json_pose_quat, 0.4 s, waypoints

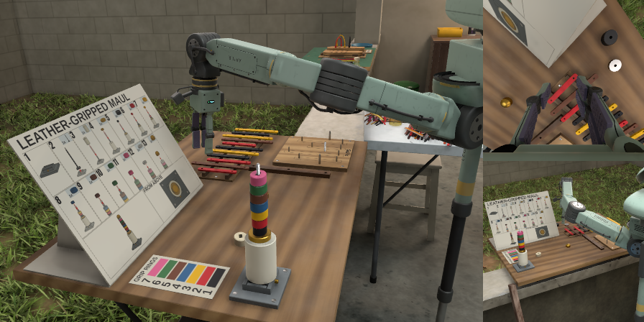R 832 -95 100, 7 4 -100, 42 -91 -1, 45. Base. Camera 735 983 492, 0 -92 -38, -100 1 -4
{"arm": {"position": [0.832, -0.095, 0.100], "rotation": [0.013, -0.976, -0.215, -0.039], "gripper": 0.045}, "base": [0.000, 0.000, 0.000]}

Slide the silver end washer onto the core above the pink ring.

{"arm": {"position": [0.919, -0.201, 0.055], "rotation": [0.009, -0.994, -0.090, -0.057]}}
